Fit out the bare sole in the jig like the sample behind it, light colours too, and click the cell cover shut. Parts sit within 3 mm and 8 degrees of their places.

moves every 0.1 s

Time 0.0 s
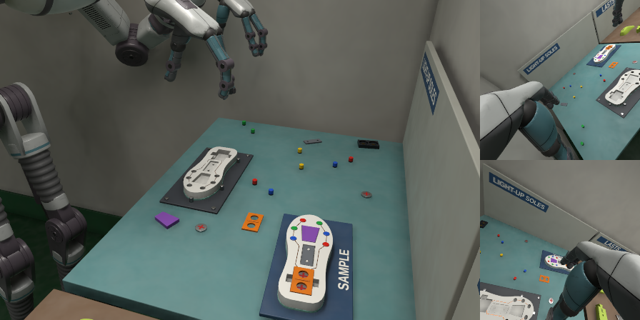C528 R479558442500600499583500445119t521486652i530630654m506630655e378509371 L497564547500600500417500555119t521513652i530370654m506370654e405580614

hold
L497503497499501501500
L492507491498502503500
L487510486497504505500
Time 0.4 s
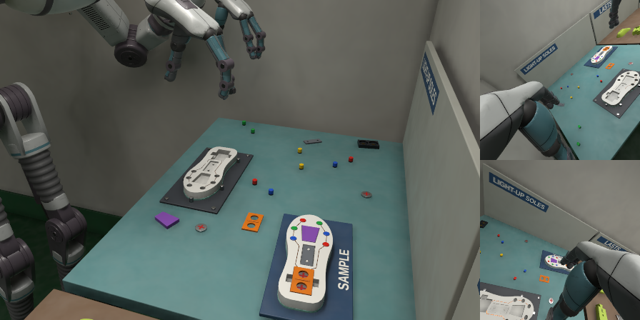C528 R479558442500600499583500445119t521486652i530630654m506630655e378509371 L495566545498600498418499557119t521513652i530370654m506370654e404581614

L484511484496505505500
L482513482496505506500
L480514481495505507500
L477514479495506508500
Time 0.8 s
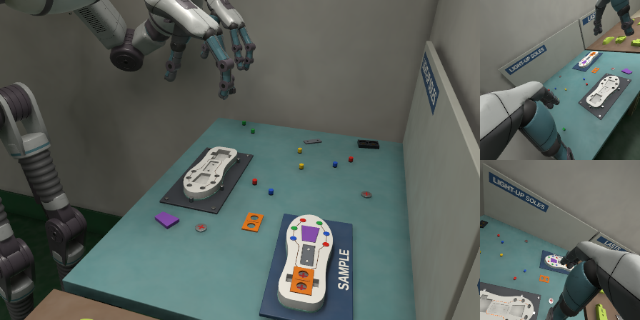C528 R479558442500600499583500445119t521486652i530630654m506630655e378509371 L486571537488599492423496563119t521513652i530370654m506370654e401584611

L475514478494506508500
L473513477494507508500e488512487
L472513476493507509500
L470512475493508510500e488509491
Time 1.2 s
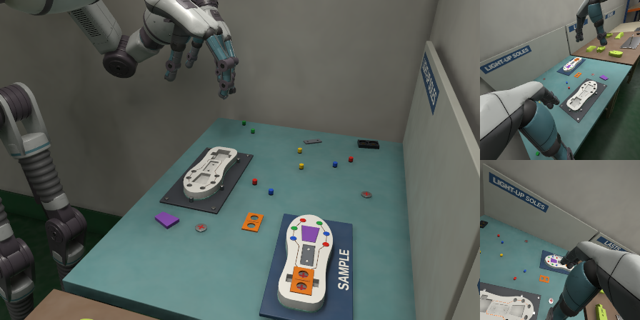C528 R479558442500600499583500445119t521486652i530630654m506630655e378509371 L474576527476596486430493571119t521513652i530370654m506370654e396589606

L468512475493508510500e490499508
L466510475492508510500e489499508
L464509475491508511500
L463506475491509511500
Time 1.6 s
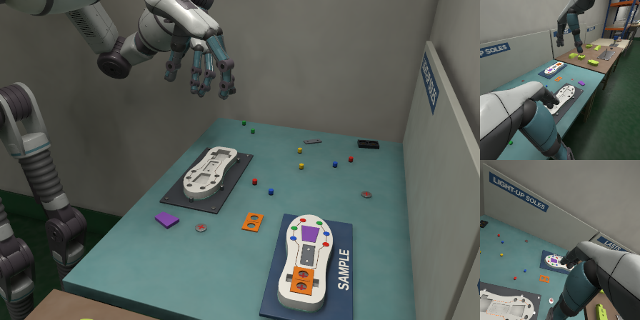C528 R479558442500600499583500445119t521486652i530630654m506630655e378509371 L459580517460589479440492580119t521513652i530370654m506370654e391590607

L462505475491509511500
L461503475491509511500e484512485
L460501476491509512500e483512483
L459498477491509512500e483511484
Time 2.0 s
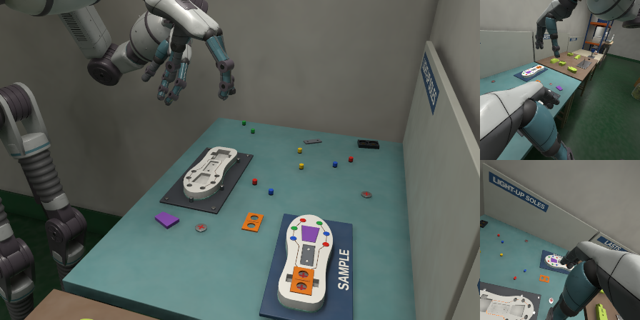C528 R479558442500600499583500445119t521486652i530630654m506630655e378509371 L442581507443579476453493588119t521513652i530370654m506370654e384594601

L460496478490510511500e485507490
L460495480490510511500e490500506
L461493482490510512500e491499506
L461491484490509512500
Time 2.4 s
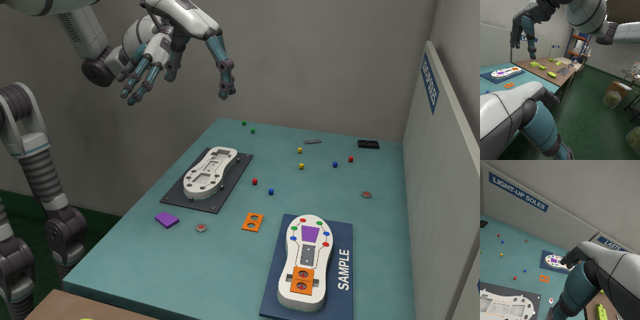C528 R479558442500600499583500445119t521486652i530630654m506630655e378509371 L425578499428565475466499594119t521513652i530370654m506370654e380596601

L461489484489509512500
L462488485489509511500
L463486487490510511500
L466484489490510511500e484509484
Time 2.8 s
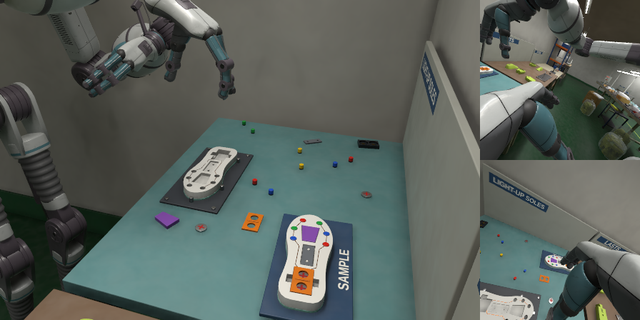C528 R478558442500600499583500445119t521486652i530630654m506630655e378509371 L408572493416549477479509597119t521513652i530370654m506370654e373599596

L467484491490509511500
L469483492489509511500
L470482493489509510500
L472482495490509510500
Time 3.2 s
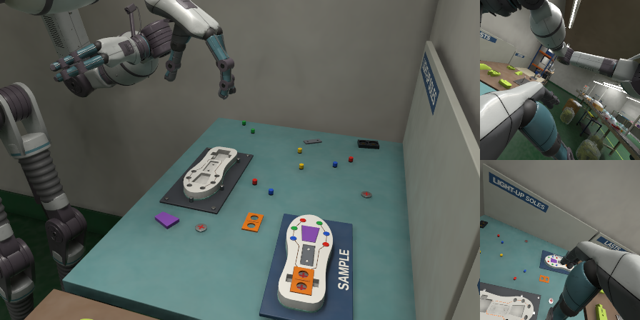C528 R479558442500600499583500445119t521486652i530630654m506630655e378509371 L395564490407533482489522597119t521513652i530370654m506370654e366601590

L473482497490509509500
L475482498490508509500e484505485
L477482499491508509500e488503492
L479483500491507509500e497498504
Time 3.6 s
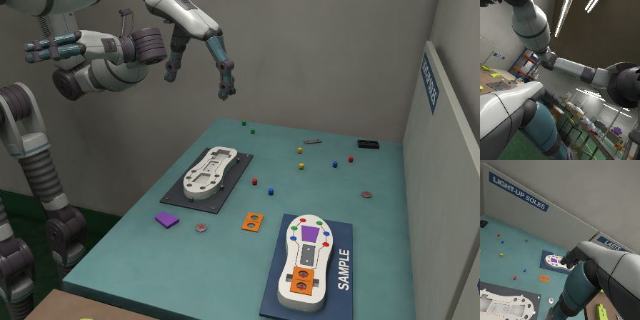C528 R478558442499600500583500445119t521486652i530630654m506630655e378510371 L385556490402519490497534594119t521513652i530370654m506370654e360603585

L482483501491507508500e500498507
L484485503491507507500
L485485503492506507500
L486485502492506506500e494501497
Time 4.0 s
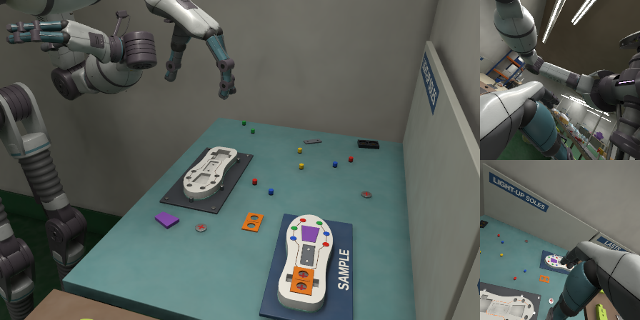C528 R479558442500600499583500445119t521486652i530630654m506630655e378509371 L378549491400509497501545589119t521513652i530370654m506370654e358603586

L487487502493506506500e503498507
L489488503493505506500e505497508
L491489504494504505500e499499502
L492490504494504504500
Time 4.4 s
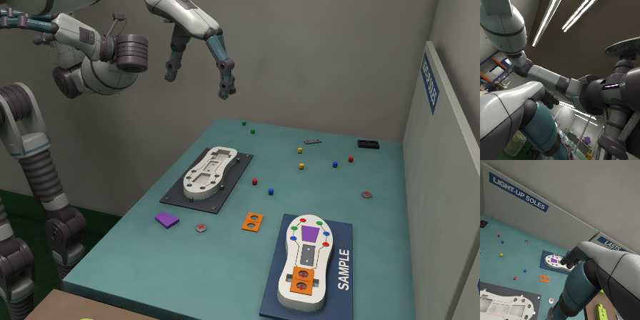C528 R479558442500600499583500445119t521486652i530630654m506630655e378509371 L373543493400502504504553584119t521513652i530370654m506370654e359603587

L493492503495504504500
L495495502497503503500
hold
L500499500
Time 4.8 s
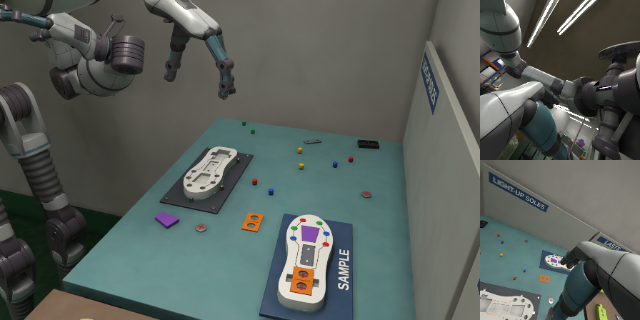C528 R478558442500600500583500445119t521486652i530630654m506630655e378509371 L372541494400499507505557582119t521513652i530370654m506370654e357603585

hold
L500500500
B500501503
B502502512
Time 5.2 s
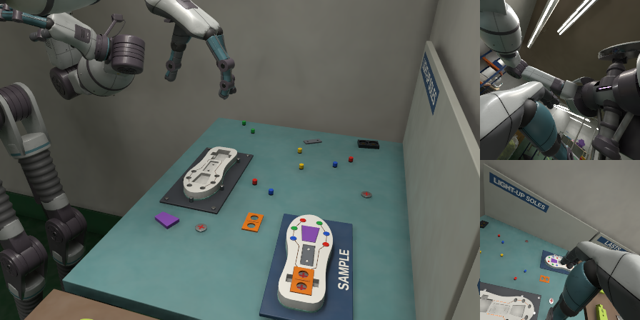C528 R479558442500600500584500445119t521486652i530630654m506630655e379509372 L372541494400499506505557582119t521513652i530370654m506370654e357603586

B504505524
B505507537
B506510548
B508512558
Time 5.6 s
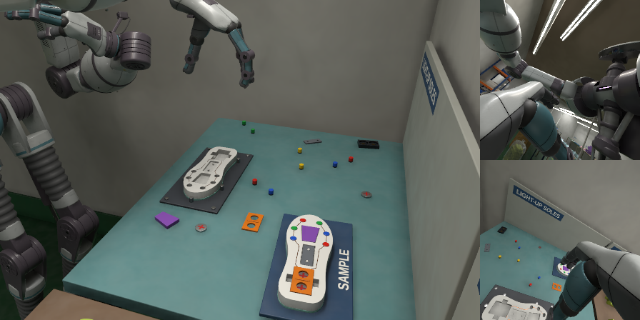C528 R489558461500600500589500455119t521486652i530630654m506630655e394509378 L377541500400499495495557582119t521513652i530370654m506370654e353603589

B509514566
B510515573
B510517578
B510517581
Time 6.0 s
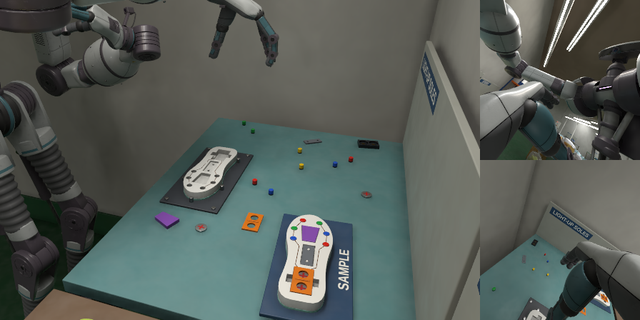C528 R502558499500600499597500475119t521486652i530630654m506630655e426509397 L384541513403499474478557579119t521513652i530370654m506370654e342603595

B510517582
B510517581
B510516578
B510515573
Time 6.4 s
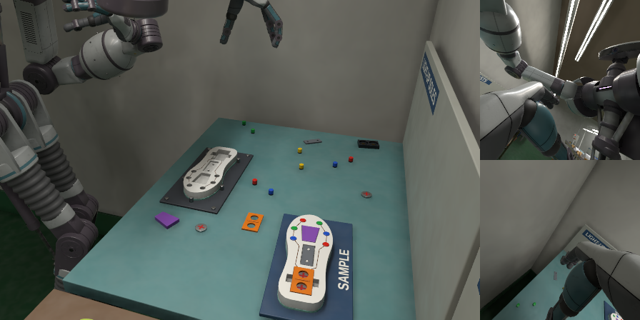C528 R507558542500600499600500498119t521486652i530630654m506630655e456509426 L388541529412499452460557572119t521513652i530370654m506370654e329603599

B509514566
B508512557
B506509547
B505507536
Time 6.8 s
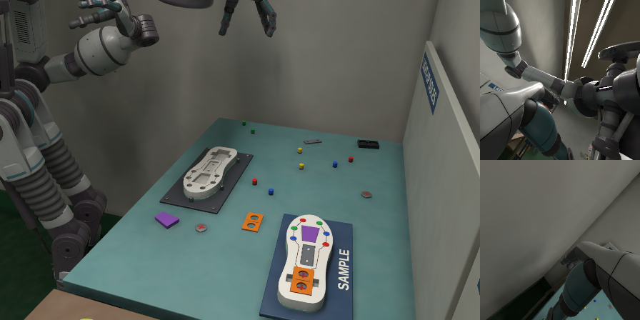C528 R504558572500600499599500513119t521486652i530630654m506630655e474509451 L389541541421499439449557565119t521513652i530370654m506370654e319603600

B503505524
B501502511
hold
hold
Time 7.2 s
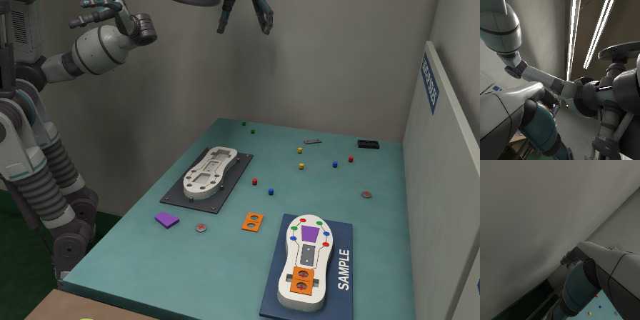C528 R503558577500600499599500516119t521486652i530630654m506630655e477509457 L389541542422499437447557563119t521513652i530370654m506370654e316603599

hold
hold
hold
hold
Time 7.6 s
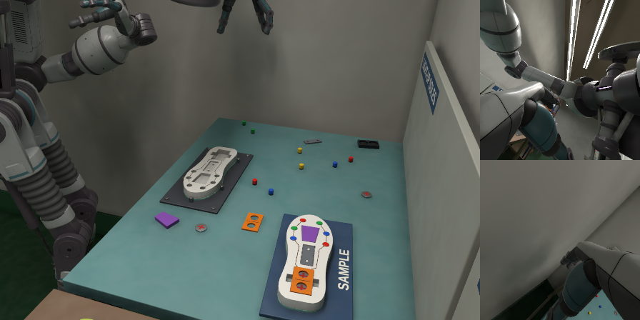C528 R503558577500600499599500516119t521486652i530630654m506630655e477509457 L389541542422499437448557563119t521513652i530370654m506370654e316603599

hold
hold
hold
Ri498500500m500484500
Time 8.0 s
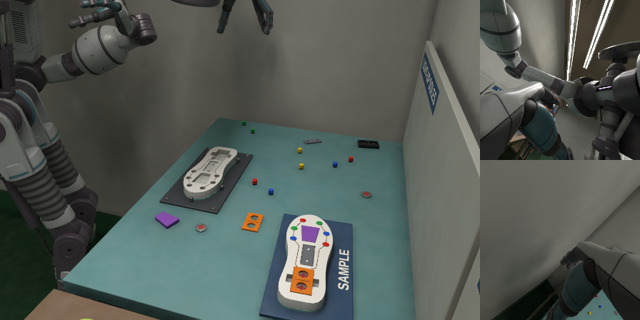C528 R503558577500600499599500516119t521486652i530630654m506630655e477509457 L389541542422499437448557563119t521513652i530370654m506370654e316603599

Ri495500500m500452488
Ri493500499m502431459
Ri494500499m503444442
Rm503473453
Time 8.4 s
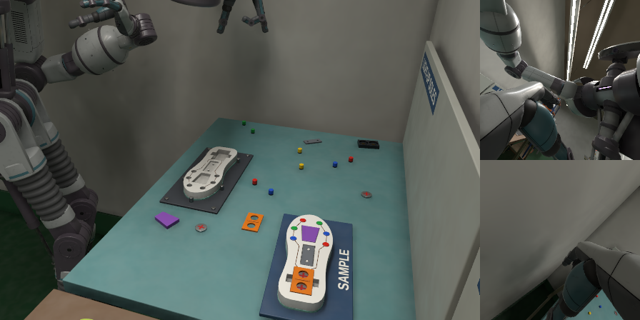C528 R503558577500600499599500516086t521486652i523629653m508557607e477509457 L389541542422499437448557563119t521513652i530370654m506370654e316603599

hold
Rm500499493
hold
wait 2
R499500500e499505500
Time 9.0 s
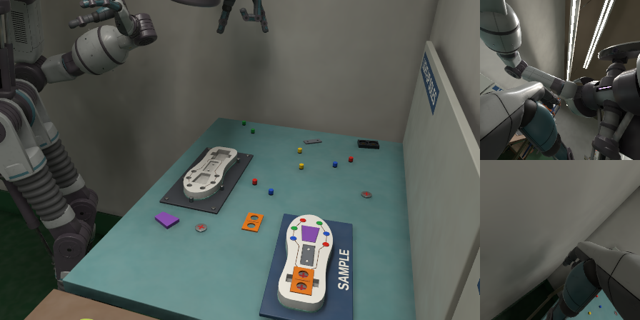C528 R503558577500600499599500516086t521486652i522629653m508555593e477509457 L389541542422499437447557563119t521513652i530370654m506370654e316603599

R498501501501499500500e498511499
R496502502502498500500e496518498
R496502501502498501500e494524498
R496502499502498500500e492529498
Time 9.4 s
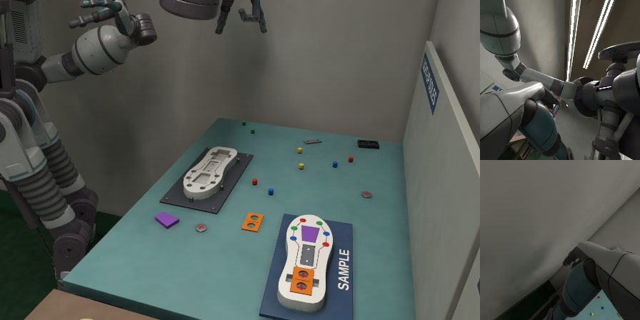C528 R501558578500600501598500518086t521486652i522629653m508555593e476516457 L389541542422499437448557563119t521513652i530370654m506370654e316603599

R497503498502498500500e491533497
R497504496503499500500e489537496
R499503494503499500500e486538495
R500504491503499500500e483539495
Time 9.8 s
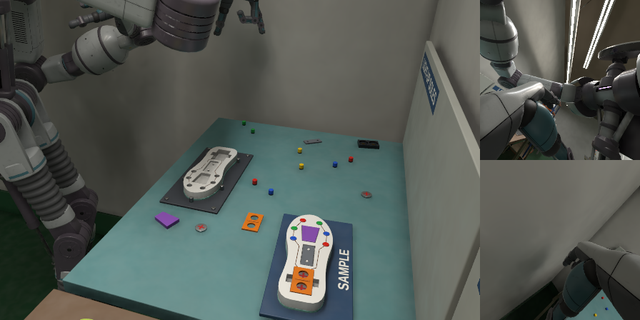C528 R500559576499600505598500521086t521486652i522629653m508555593e471530455 L389541542422499437447557563119t521513652i530370654m506370654e316603599

R501505488502500500500e482539495
R502507485502501500500e481538495
R503507484501502500500e481535495
R504507483501502500500e481530495
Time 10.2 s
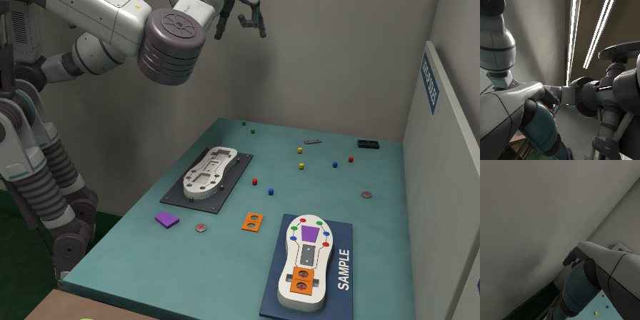C528 R501562571499600508598500520086t521486652i522629653m508555593e464546453 L389541542422499437447557563119t521513652i530370654m506370654e316603599

R503508484500502500500e483527495
R503507485500502500500e485522496
R502506488500502500500e488517497
R502503491e492511498
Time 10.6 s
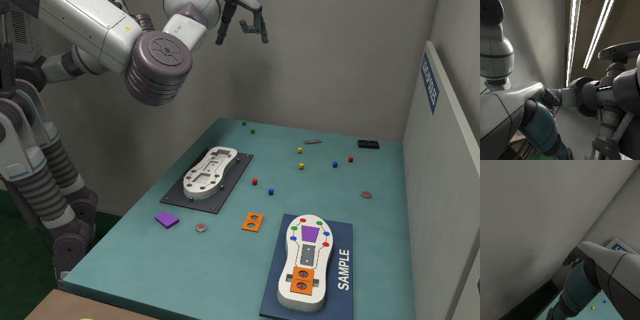C528 R502564565499600509599500517086t521486652i522629653m508555593e457555451 L389541542422499437447557563119t521513652i530370654m506370654e316603599

R501503495e496506499
hold
hold
hold
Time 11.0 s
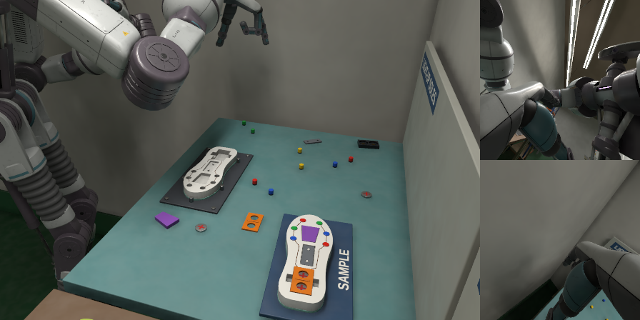C528 R502565563499600509599500517086t521486652i522629653m508555593e456557450 L389541542422499437448557563119t521513652i530370654m506370654e316603599

hold
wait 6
R499500493500498500500t500503501i499490502
R497500486500494500500t500506501i500486502
R494500475500491500500t500509501i500485501
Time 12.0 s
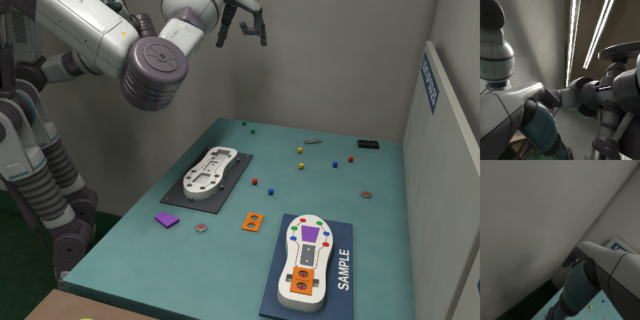C528 R502565562499600508598500519082t522487652i521624654m508555593e455557447 L389541542422499437447557563119t521513652i530370654m506370654e316603599

R492499468500488500500t500510500i500488500
R490500460500484500500t500511500i500489500
R489500455501481500500t500511500i500489496
R488500451501480501500t500511500i501489490
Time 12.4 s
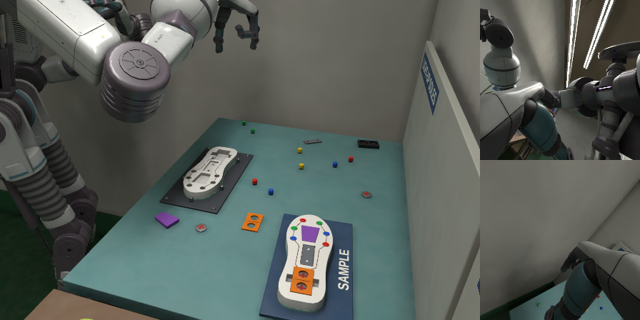C528 R498565546498600508591499541057t522502653i522605654m508555593e449555427 L389541542423499437447557563119t521513652i530370654m506370654e316603599

R487501450500481501500t500510499i502490485e474481436
R487500450500480501500t500510494i502493487e473477438
R488500450500480501500t501511487i501497492
R488501450500480501500t502511481i501498495
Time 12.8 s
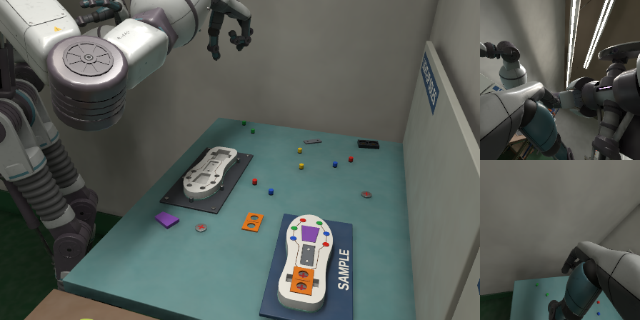C528 R492565525495600506576500565037t522516648i524593638m508555593e438547402 L389541542423499437447557563119t521513652i530370654m506370654e316603599

R488500451500480501500t501505490
R488500451501480501500t501504492
R488501450501480501500t500504501i501495499m500500498
R488500450500480501500t500501499i500500501m500499500
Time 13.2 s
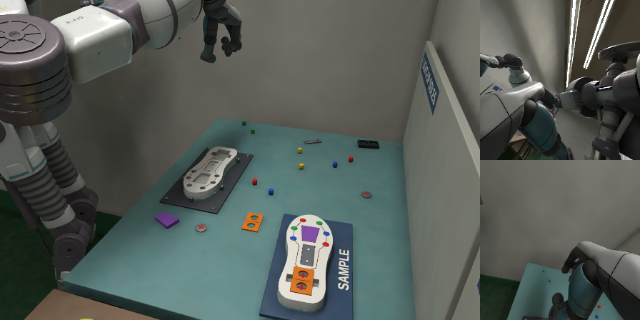C528 R487565505494600505555499584029t524524635i525591635m508555593e424535382 L389541542423499437447557563119t521513652i530370654m506370654e316603599

R488500450500480501500t500501501i500498500
R488501451500480501500t500499497i499502500m500500501
R488502450500480501500
R488506452500480501500i500502500
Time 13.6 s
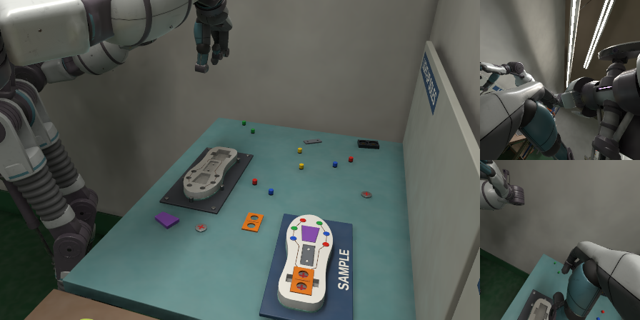C528 R481565485493600503529499596028t524524634i525591635m508554593e411522369 L389541542422499437447557563119t521513652i530370654m506370654e316603599

R489512453500480501500
R490521455500480501500
R491526457499480501500
R491531460499480501500
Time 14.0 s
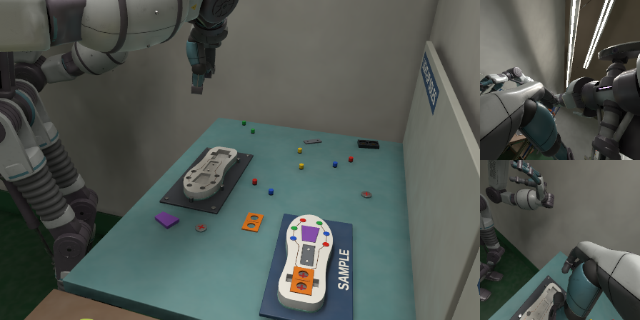C528 R477572466492600501501499600029t524524633i525592635m508554593e403515364 L389541542422499437447557563119t521513652i530370654m506370654e316603599

R490533462499480501500
R490536463499479501500
R491536464499479501500
R492538465499480501500
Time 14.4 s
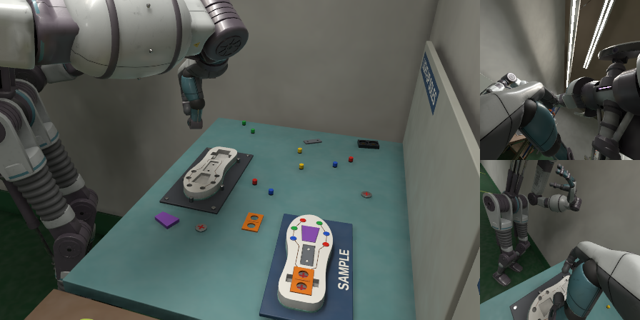C528 R472586451492600499472499596029t524524633i525592635m508554593e400516363 L389541542422499437447557563119t521513652i530370654m506370654e316603599

R492538466499480501500
R491539467499480500500
R491539467499480500500e503510504
R492539468499480500500e504511505
